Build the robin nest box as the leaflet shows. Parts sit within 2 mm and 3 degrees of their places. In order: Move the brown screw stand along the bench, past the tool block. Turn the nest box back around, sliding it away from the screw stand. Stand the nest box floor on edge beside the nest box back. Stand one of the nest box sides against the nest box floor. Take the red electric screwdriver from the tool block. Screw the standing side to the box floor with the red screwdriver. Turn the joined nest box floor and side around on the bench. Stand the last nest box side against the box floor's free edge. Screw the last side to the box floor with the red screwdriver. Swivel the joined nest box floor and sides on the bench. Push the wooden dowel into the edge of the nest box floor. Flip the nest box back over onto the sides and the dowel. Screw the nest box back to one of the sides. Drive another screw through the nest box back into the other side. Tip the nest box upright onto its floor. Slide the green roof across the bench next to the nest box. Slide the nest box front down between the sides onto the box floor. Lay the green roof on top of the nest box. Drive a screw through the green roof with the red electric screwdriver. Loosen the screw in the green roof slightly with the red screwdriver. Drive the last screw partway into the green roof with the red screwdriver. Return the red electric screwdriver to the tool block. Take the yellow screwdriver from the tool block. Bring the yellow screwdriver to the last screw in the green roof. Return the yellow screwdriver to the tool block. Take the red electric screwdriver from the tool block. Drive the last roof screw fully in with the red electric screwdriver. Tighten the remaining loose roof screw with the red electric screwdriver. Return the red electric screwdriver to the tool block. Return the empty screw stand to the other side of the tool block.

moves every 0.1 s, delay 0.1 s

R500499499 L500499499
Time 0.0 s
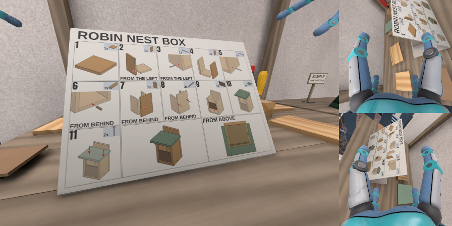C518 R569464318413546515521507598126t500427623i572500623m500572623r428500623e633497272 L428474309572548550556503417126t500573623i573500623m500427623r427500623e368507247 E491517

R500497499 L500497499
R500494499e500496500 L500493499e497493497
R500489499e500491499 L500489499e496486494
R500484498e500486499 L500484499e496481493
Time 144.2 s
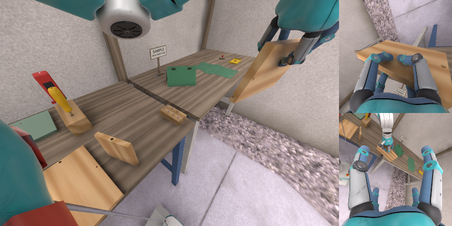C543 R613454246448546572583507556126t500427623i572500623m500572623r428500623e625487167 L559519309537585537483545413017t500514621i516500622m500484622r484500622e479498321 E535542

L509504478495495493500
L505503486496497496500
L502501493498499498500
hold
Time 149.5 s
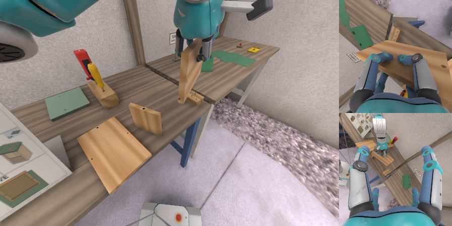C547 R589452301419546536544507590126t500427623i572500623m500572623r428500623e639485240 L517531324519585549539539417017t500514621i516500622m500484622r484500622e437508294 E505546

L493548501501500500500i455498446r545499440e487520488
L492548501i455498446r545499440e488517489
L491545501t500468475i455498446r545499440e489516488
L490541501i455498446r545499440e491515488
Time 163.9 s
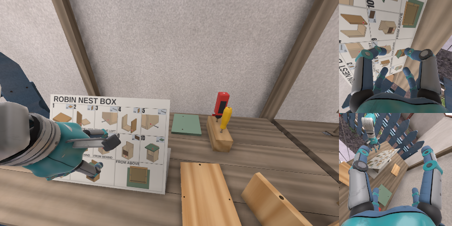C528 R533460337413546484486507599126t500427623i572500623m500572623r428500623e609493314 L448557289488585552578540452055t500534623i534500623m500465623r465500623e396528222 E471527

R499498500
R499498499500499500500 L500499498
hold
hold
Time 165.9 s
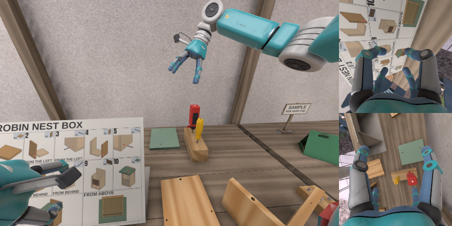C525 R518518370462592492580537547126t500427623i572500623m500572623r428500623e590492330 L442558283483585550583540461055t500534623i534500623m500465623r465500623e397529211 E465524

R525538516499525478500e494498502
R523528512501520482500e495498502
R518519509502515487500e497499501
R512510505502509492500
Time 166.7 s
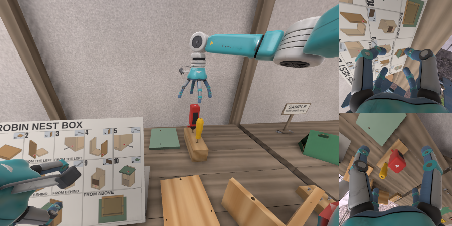C525 R532539380500600500600500504126t500427623i572500623m500572623r428500623e586491331 L442558283483585550583540461055t500534623i534500623m500465623r465500623e397529211 E465524

hold
hold
R501498498500501500500
R501497498
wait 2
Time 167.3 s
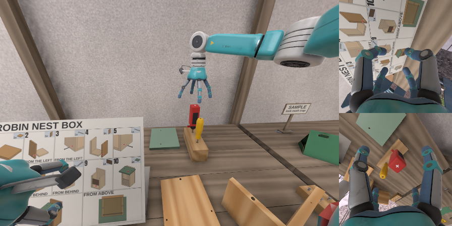C525 R532538379500600500600500503126t500427623i572500623m500572623r428500623e586491331 L442558283483585550583540461055t500534623i534500623m500465623r465500623e397529211 E465524

hold
Rt500507500i494500500m500494500r506500500
Rt500512500i488500500m500488500r512500500
Rt500511500i489500500m500489500r511500500
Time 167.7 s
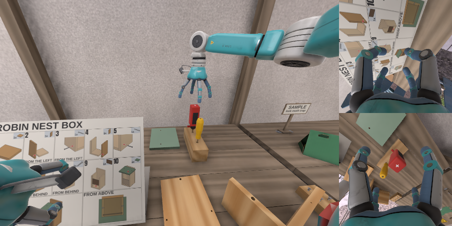C525 R532538379500600500600500503124t500431624i569500624m500569624r431500624e586491331 L442558283483585550583540461055t500534623i534500623m500465623r465500623e397529211 E465524

Rt500509499i490500499m500490499r510500499
Rt500506500i490500500m500490500r510500500
Rt500505500i489500500m500489500r511500500
Rt500505500i488500500m500488500r512500500
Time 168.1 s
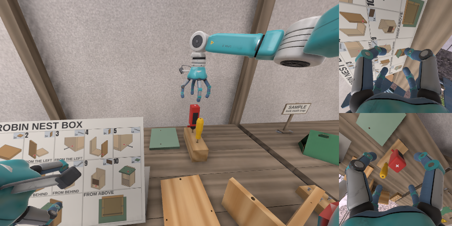C525 R532538379500600500600500503096t500444623i553500623m500553623r447500623e586491331 L442558283483585550583540461055t500534623i534500623m500465623r465500623e397529211 E465524

Rt500506500i496500500m500496500r504500500
Rt500507500i496500500m500496500r504500500
Rt500508500i496500500m500496500r504500500
Rt500505500i486500498m500486498r514500498
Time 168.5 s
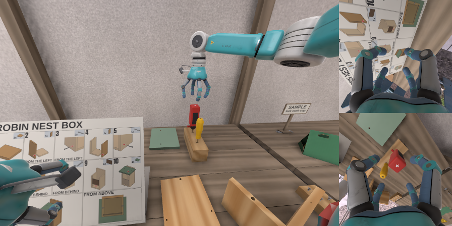C525 R532538379500600500600500503084t500450623i547500623m500547623r453500623e586491331 L442558283483585550583540461055t500534623i534500623m500465623r465500623e397529211 E465524

Rt500498500i499500500m500499500r501500500
Rt500501500i498500500m500498500r502500500
Rt500503500i504500501m500504501r496500501
Rt500504500i502500500m500502500r498500500
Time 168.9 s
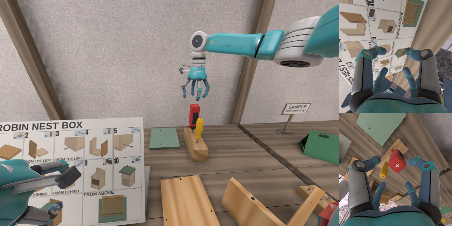C525 R532538379500600500600500503075t500454623i542500623m500542623r458500623e586491331 L442558283483585550583540461055t500534623i534500623m500465623r465500623e397529211 E465524

hold
hold
R501504499500499500500t500505500i495500500m500495500r505500500
R502511500501498500500
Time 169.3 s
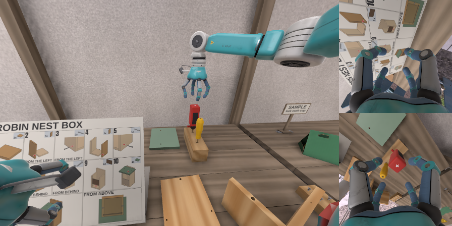C525 R532539379500600500600500504073t500457623i543500623m500543623r457500623e586491331 L442558283483585550583540461055t500534623i534500623m500465623r465500623e397529211 E465524

R503519501501498500500t500505500i495500500m500495500r505500500
R503525501500498500500t500506499i492500499m500492499r508500499
R503530501t500517496i477500494m500477494r523500494
R502533500500499500500t500501500i499500500m500499500r501500500
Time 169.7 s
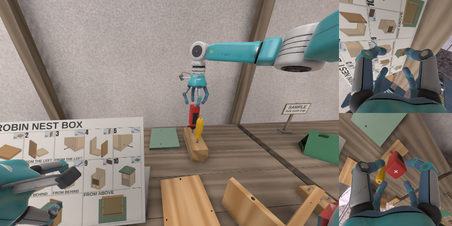C525 R533548380500600500600500506059t500464623i536500623m500536623r464500623e587494331 L442558283483585550583540461055t500534623i534500623m500465623r465500623e397529211 E465524

R501531500t500496501i506500501m500506501r494500501
R501529500r488500503
R500525500r494500501
R500521499
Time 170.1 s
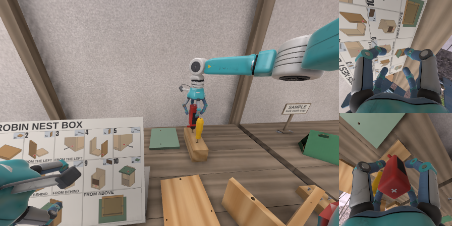C525 R534563380500600500600500507060t500463623i537500623m500537623r462500623e585501329 L442558283483585550583540461055t500534623i534500623m500465623r465500623e397529211 E465524

R500515499t500499500
R501509499
hold
hold
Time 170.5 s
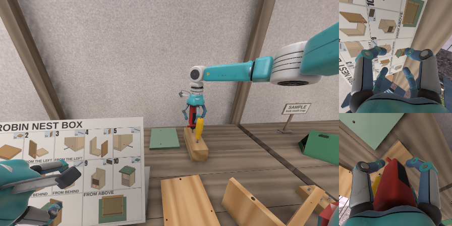C525 R534568380500600500600500507062t500462623i538500623m500538623r462500623e584503329 L442558283483585550583540461055t500534623i534500623m500465623r465500623e397529211 E465524

hold
R500499500
R500500500
hold
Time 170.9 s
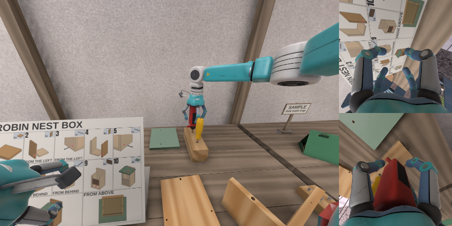C525 R534568380500600500600500507062t500462623i538500623m500538623r462500623e584503329 L442558283483585550583540461055t500534623i534500623m500465623r465500623e397529211 E465524

R500500499
R500501499
R501501499
R501500499
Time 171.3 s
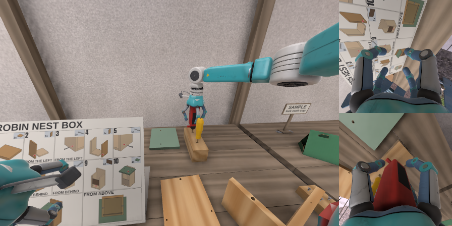C525 R534569380500600500600500507062t500462623i538500623m500538623r462500623e584504329 L442558283483585550583540461055t500534623i534500623m500465623r465500623e397529211 E465524

R501500499
R500501499
hold
R500500500
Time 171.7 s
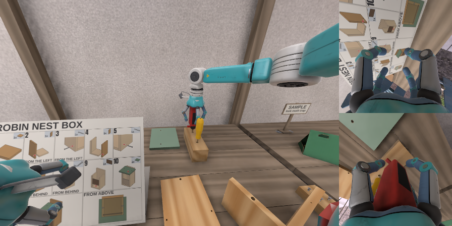C525 R534569380500600500600500507062t500462623i538500623m500538623r462500623e584504328 L442558283483585550583540461055t500534623i534500623m500465623r465500623e397529211 E465524

hold
hold
Rt500504500i496500500m500496500r505500500
Rt500505500i495500500m500495500
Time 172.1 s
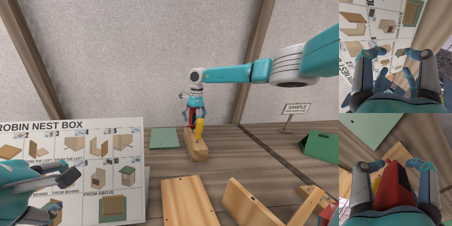C525 R534569380500600500600500507061t500463623i537500623m500537623r463500623e583504329 L442558283483585550583540461055t500534623i534500623m500465623r465500623e397529211 E465524

Rt500505500r505500500
Rt500505500i495500500m500495500r506500500
Rt500505500i495500500m500495500r506500500
Rt500505500i495500500m500495500r506500500
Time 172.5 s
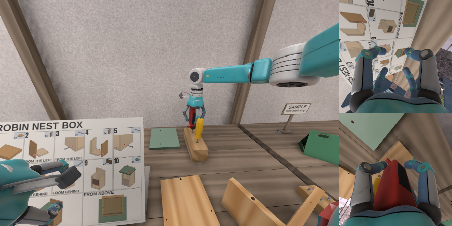C525 R534569380500600500600500507048t500470623i531500623m500531623r469500623e583504329 L442558283483585550583540461055t500534623i534500623m500465623r465500623e397529211 E465524

Rt500505500i495500500m500495500r506500500
Rt500505500i495500500m500495500r506500500
Rt500501500i495500500m500495500r501500499
Ri495500500m500495500r500500499
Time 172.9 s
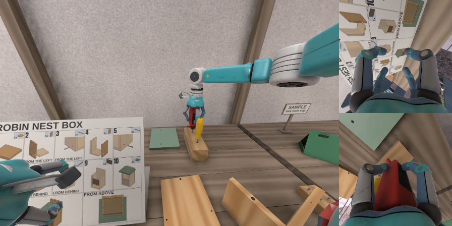C525 R534569380500600500600500507040t500473624i526500623m500526623r472500624e583504329 L442558283483585550583540461055t500534623i534500623m500465623r465500623e397529211 E465524

Ri495500500m500501500
Rt500511496i488500495m500487495r516500494
Rt500528485i466500478m500465478r539500477
Rt500539471i454500455m500452455r550500455
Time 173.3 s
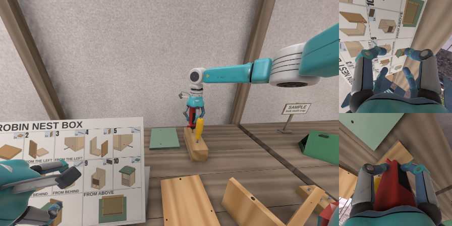C525 R534569380500600500600500507037t500474623i524500623m500525623r473500623e583504329 L442558283483585550583540461055t500534623i534500623m500465623r465500623e397529211 E465524

R501499499t500537473i455500459m500454459r548500458
Ri455500459m500454459r548500458
Rt500537473i455500458m500454458r548500457
Rt500537472i455500456m500454456r548500455
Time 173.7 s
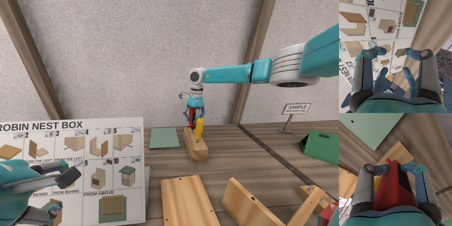C525 R534570380500600500600500507035t500475622i523500622m500524622r475500622e584504328 L442558283483585550583540461055t500534623i534500623m500465623r465500623e397529211 E465524

Rt500538471i454500455m500453455r549500454
Rt500538470i454500454m500453454r549500453
Rt500539469i453500452m500453452r549500451
R501497500t500540468i453500450m500452450r550500449
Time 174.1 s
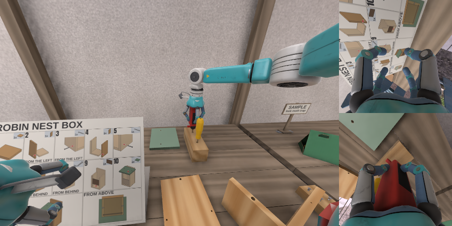C525 R534570380500600500600500507035t500476622i523500622m500523622r475500622e584504328 L442558283483585550583540461055t500534623i534500623m500465623r465500623e397529211 E465524

R501493500
R500485499
R500476499
R501468499
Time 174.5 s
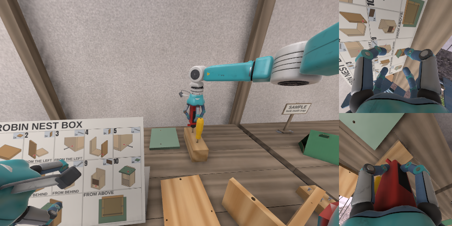C525 R534566380500600500600500507035t500476622i523500622m500524622r475500622e584503328 L442558283483585550583540461055t500534623i534500623m500465623r465500623e397529211 E465524

R501463499
R501464499
R501468499
R500474499
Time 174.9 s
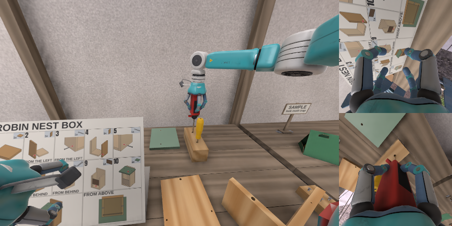C525 R534551380500600500600500507035t500476622i523500622m500524622r475500622e587496330 L442558283483585550583540461055t500534623i534500623m500465623r465500623e397529211 E465524

R500481499
R500488499
hold
hold
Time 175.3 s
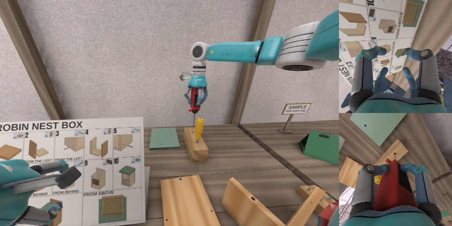C525 R534546380500600500600500507035t500476622i523500622m500524622r475500622e587493331 L442558283483585550583540461055t500534623i534500623m500465623r465500623e397529211 E465524

hold
R500493499
R500486499
R500477499
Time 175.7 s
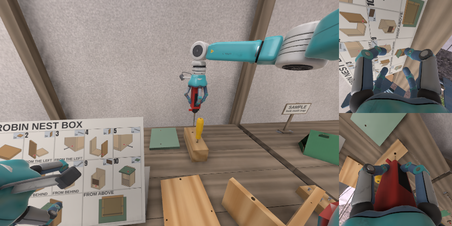C525 R534545380500600500600500507035t500476622i523500622m500524622r475500622e587493331 L442558283483585550583540461055t500534623i534500623m500465623r465500623e397529211 E465524

R501470499
R501461499
R501455499e498484503
R500452499
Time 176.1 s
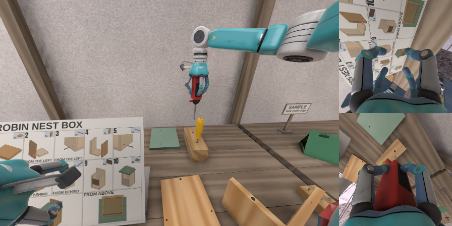C525 R534529380500600500600500507035t500476622i523500622m500524622r475500622e587486332 L442558283483585550583540461055t500534623i534500623m500465623r465500623e397529211 E465524

R500454498e499476502
R501459498e501473501
R501466499e500474501
R500475499e498483500
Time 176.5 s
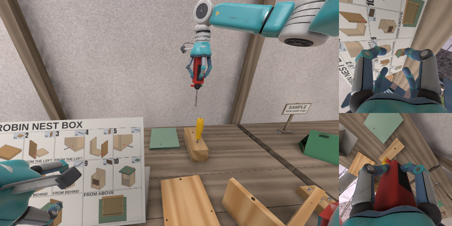C525 R534513380500600500600500507035t500476622i523500622m500524622r475500622e586476333 L442558283483585550583540461055t500534623i534500623m500465623r465500623e397529211 E465524

R500483499e498492500 L500499499
R501492499e499498500
R501495499e500497500
hold
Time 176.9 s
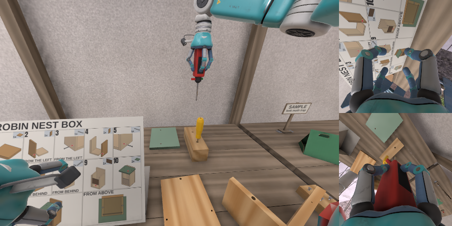C525 R534508380500600500600500507035t500476622i523500622m500524622r475500622e586473333 L441557283483585550583540461055t500534623i534500623m500465623r465500623e397529211 E465524

hold
hold
hold
R500498499 B497500496
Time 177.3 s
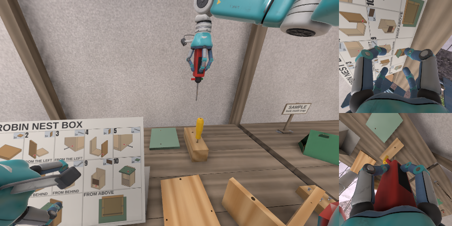C525 R534509380500600500600500507035t500476622i523500622m500524622r475500622e586473333 L441558283483585550583540461055t500534623i534500623m500465623r465500623e397529211 E465524

B488500486
Rt500539468r550500450 B477501470
R506495495 L504497496 B465501455
R506495495 B455500443
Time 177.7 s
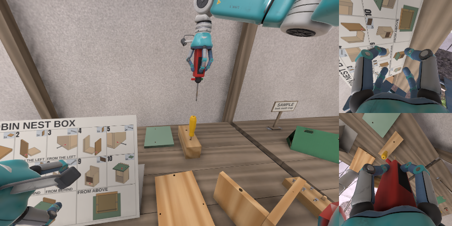C525 R534509380501600500600499507035t500476622i523500622m500524622r475500622e587473332 L442558283483585550583540461055t500534623i534500623m500465623r465500623e398529210 E465524

L502498498 B447500431
R501497498 B442500418
B439499411
L501499500 B440499407
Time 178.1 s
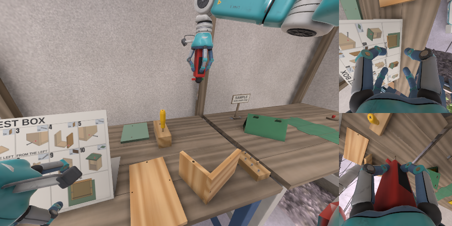C525 R534509380500600500600500507035t500476622i523500622m500524622r475500622e586473333 L442558284483585550583540461055t500534623i534500623m500465623r465500623e397529211 E465524

B443498406
R499498500 B450496411
B458495419
B468495431
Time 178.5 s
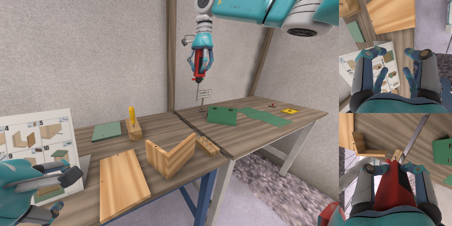C525 R535509380500600500600500507035t500476622i523500622m500524622r475500622e586473333 L442558284483585550583540461055t500534623i534500623m500465623r465500623e397529212 E465524

L498499500 B479494446
R498498501 L498499500 B491493462
R497499502 B501492472
Rt500539469m499452450 B508492474
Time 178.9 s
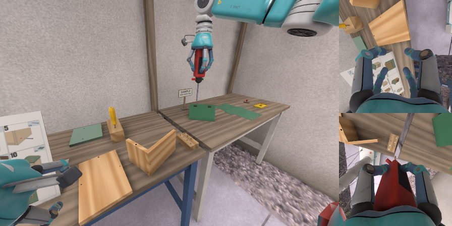C524 R534509380500600500600500507035t500476622i523500622m500524622r475500622e585473334 L442558284483585550583540461055t500534623i534500623m500465623r465500623e397529210 E465524

B514491472
Rm499452450 B520490469
Rm499452450r550500451 B526489466
Ri453500449m499452449 B530488459
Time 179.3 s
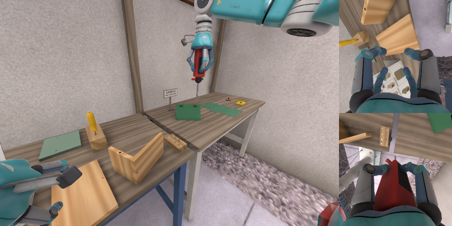C525 R534509380500600500600500507035t500476622i523500622m500524622r475500622e586473333 L442558284483585550583540461055t500534623i534500623m500465623r465500623e397529211 E465524

B533487451
B536485447
B538483445
B540481443
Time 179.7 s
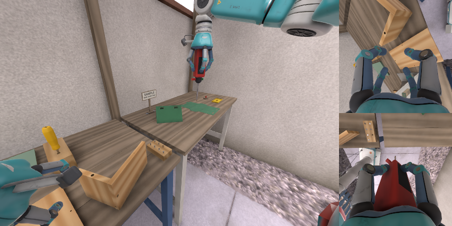C525 R534509380500600500600500507035t500476622i522500622m500524622r475500622e586473333 L442558284483585550583540461055t500534623i534500623m500465623r465500623e397529211 E465524

R501498501 B540479442
B539477446
B538475453
B536473460
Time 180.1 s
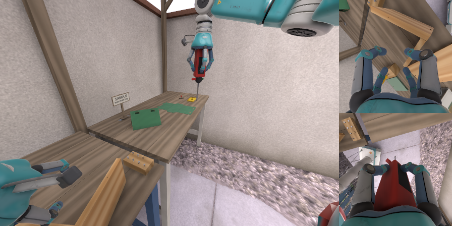C525 R534509380500600500600500507035t500476622i522500622m500524622r475500622e586473333 L442558284483585550583540461055t500534623i534500623m500465623r465500623e397529211 E465524

B532472466
B527471475
R500497498 B522470487
B516468499
